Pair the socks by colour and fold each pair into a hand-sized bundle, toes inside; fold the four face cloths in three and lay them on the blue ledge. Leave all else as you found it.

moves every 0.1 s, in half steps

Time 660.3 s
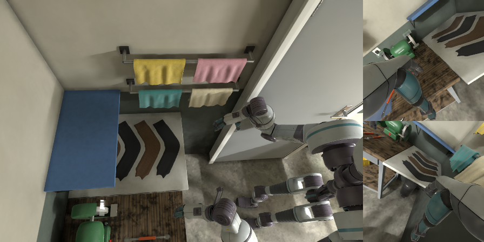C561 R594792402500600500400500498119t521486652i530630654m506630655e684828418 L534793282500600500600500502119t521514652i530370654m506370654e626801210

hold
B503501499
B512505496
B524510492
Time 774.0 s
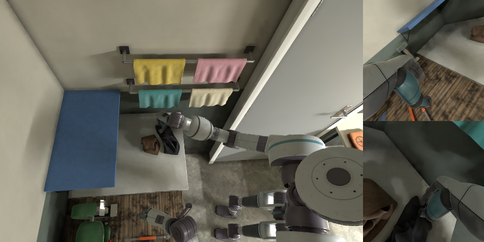C561 R494826421501600498446502584003t521544653i530571655m506563654e611821398 L492795275494600502596506471062t521483653i530401654m506401654e559778163

Rt500505500i500495500m500497500
Rt500506500i500494500
Rt500502500i500493500
Ri500492499
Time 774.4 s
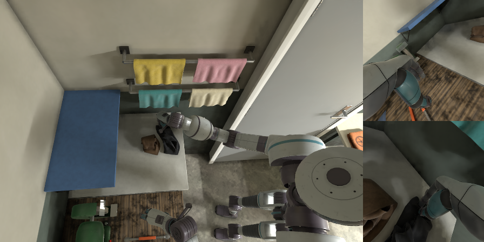C561 R494826421501600498446502584000t521544654i530566656m505562655e611821398 L492795275494600502596506471062t521483653i530401654m506401654e559778163

Rt501510497i500493497m501496498
Rt502521494i499488495m501493497
Rt503531489i499484492m501490495
R500504500t503533488i499483492
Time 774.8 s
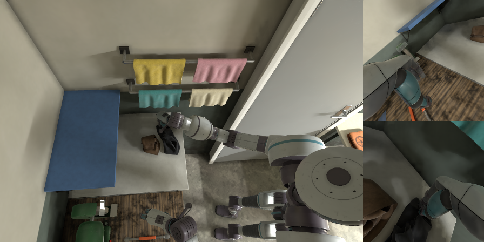C561 R494826421501600498446502584000t521546654i531564655m506560655e611821398 L492795275494600502596506471062t521483653i530401654m506401654e559778163

Rt503532487
R500498500502500502500
R500490498505500503500i494485493m501491495
R501478496507500505500
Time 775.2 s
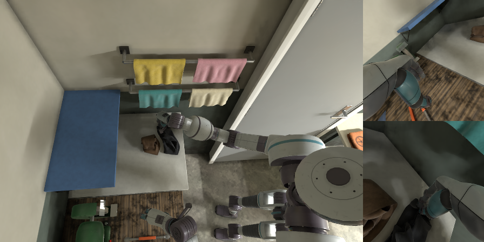C561 R494825421499600500446499584000t521548654i534562654m505560654e611822398 L492795276494600502596506471062t521483653i530401654m506401654e559778163

R501470494509500505500
R503462491513500506500t504529488i496484492
R504458485516500510500
R507458481516500511500i495484493e512498508
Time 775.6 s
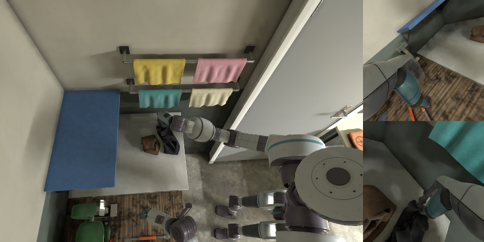C561 R494818419495599508447490584000t521549653i536561654m505560654e612821399 L492795276494600502596506471062t521483653i530401654m506401654e559778163

R509460478518500511500i493486494e512498510
R510460474520500511500
R511464470520500511500i495485493
R512468465520500513500i496484492
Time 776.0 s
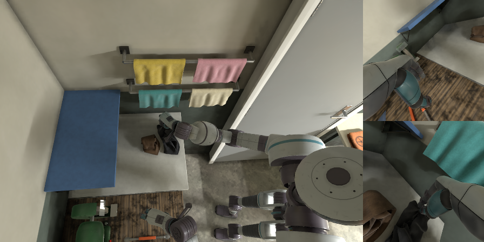C561 R496808414485596524449472581000t520550653i533562655m505561655e615821400 L492795276494600502596506471062t521483653i530401654m506401654e559778163

R514476461518502513500
R513482459520502511500
R513484457520502511500
R514488453520502513500
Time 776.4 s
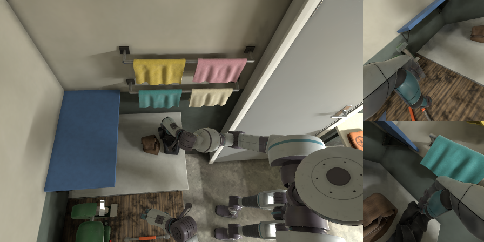C561 R499804406477590538453456576000t520550653i534562654m505561655e618823399 L492795276494600502596506471062t521483653i530401654m506401654e559778163

R514492451520502513500e515508493
R514496451520502511500e513506496
R515502455518502509500
R513512455515502508500
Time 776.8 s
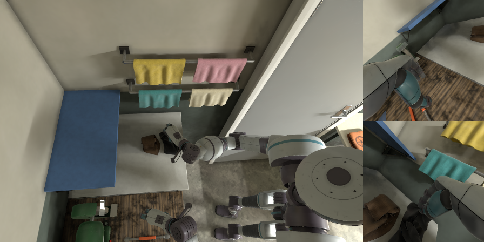C561 R501802397471582549458443570000t520550653i534562654m505561655e621825397 L492795276494600502596506471062t521483653i530401654m506401654e559778163

R513516455513502508500i495484493
R512518462513502508500
R509518468511500506500
R506516475509500505500i499482492
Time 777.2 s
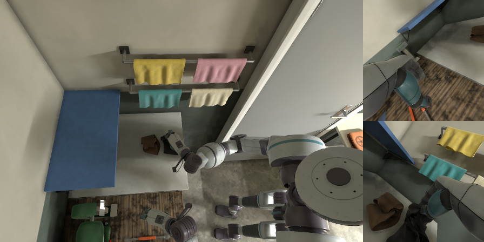C561 R504806389466575557462434564000t518550653i529564655m505561655e624828394 L492795275494600502596506471062t521483653i530401654m506401654e559778163

R505512483507500503500
R504508489
hold
hold
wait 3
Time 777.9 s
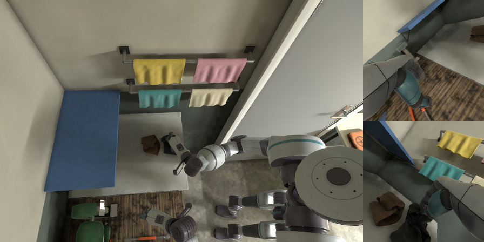C561 R504807387466573559462432563000t517550653i527564655m504562655e625828393 L492795276494600502596506471062t521483653i530401654m506401654e559778163

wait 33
R499502496e496498503
R501504492500502500500e496500499
R504506487
R505508481
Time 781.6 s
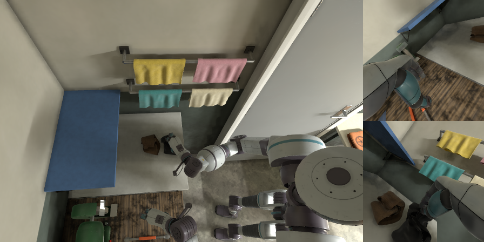C561 R505808386466573559463432563000t517550653i527564655m504562655e625829392 L492795276494600502596506471062t521483653i530401654m506401654e559778163

R504510477
R506512477498502500500e506518463
R506516477498502498500e510522452
R506518475498502498500e512522453
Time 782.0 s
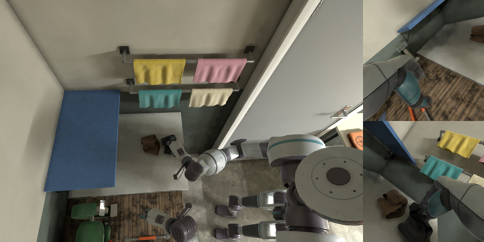C561 R506811380467574558463433565000t517550653i527564655m504562655e626832385 L492795276494600502596506471062t521483653i530401654m506401654e559778163

R505516479498502498500e509514466
R505520481
R505520481495500497500
R505522481493500497500
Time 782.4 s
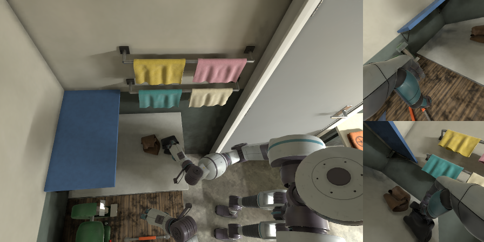C561 R507814376468576557463435566000t517550653i527564655m504562655e627834379 L492795276494600502596506471062t521483653i530401654m506401654e559778163

R504520485493500497500
R504518487
R503514491498500498500
R501510496498500498500
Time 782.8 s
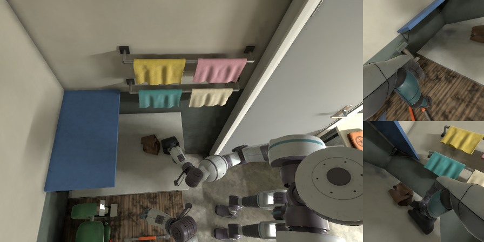C561 R508818373470578555462437568000t517550653i527564655m504562655e629835377 L492795275494600502596506471062t521483653i530401654m506401654e559778163

R500506498
hold
hold
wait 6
R502500498498500498500t507525490i501483493m502491495
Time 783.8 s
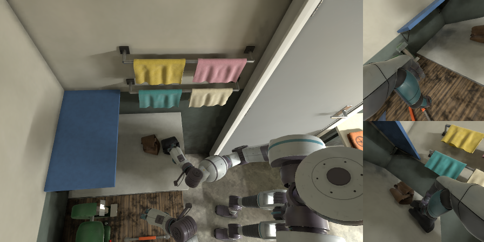C561 R508819373470579554461438569000t517550653i527564655m504562655e629835376 L492795276494600502596506471062t521483653i530401654m506401654e559778163

R501502496t506513494i502493496m502499497
R501504496496500499500t504495499i502509499m501511498
R501504494496500499500t504485500i501511499m501517499
R501502494496500499500t503482501i500517500m500517500
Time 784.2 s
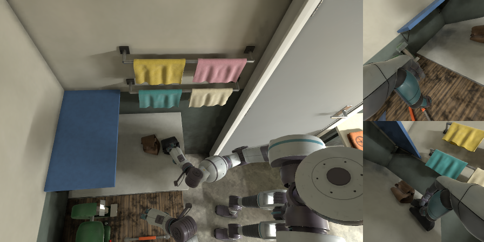C561 R508820372471580552461441570006t521545652i530571654m506572653e629836375 L492795276494600502596506471062t521483653i530401654m506401654e559778163

R501502494498500498500m500510501
R501502496498500498500t500496501i500506501
R501504496497500496500e505508479
R501504496495500497500e509510466
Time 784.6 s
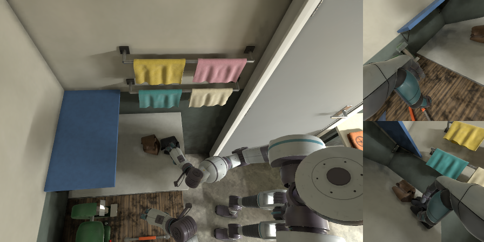C561 R509820371472582550460443571028t521533653i530582655m506582654e629836373 L492795276494600502596506471062t521483653i530401654m506401654e559778163

R501502494e509510466
R501500496e505506481
hold
hold
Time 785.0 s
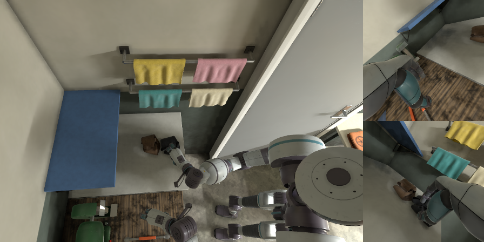C561 R509821370473583549459444572028t521534653i530582655m506582654e630838368 L492795275494600502596506471062t521483653i530401654m506401654e559778163

hold
hold
hold
hold
R503494493t500498500i500503500m500502500
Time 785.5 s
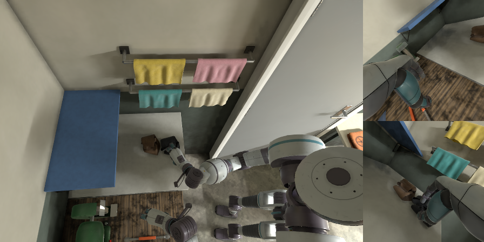C561 R509821370473583549459444572028t521534653i530582655m506582654e630838368 L492795275494600502596506471062t521483653i530401654m506401654e559778163

R508488485500498500500t500494500i500506500m500506500
R512480476500496500500t500491500i500509500m500509500
R515474469500496500500t500491500i500508500m500508500
R519464468500494502500m500505500
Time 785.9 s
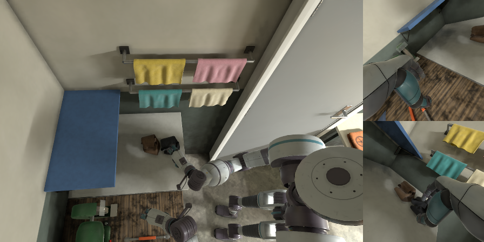C561 R511817365472583548458444571045t521526653i530591655m506591654e630838366 L492795276494600502596506471062t521483653i530401654m506401654e559778163

R523456468502492502500
R526452471507490503500e502498510
R526450473509488505500e503496518
R529448479509488507500e511500506
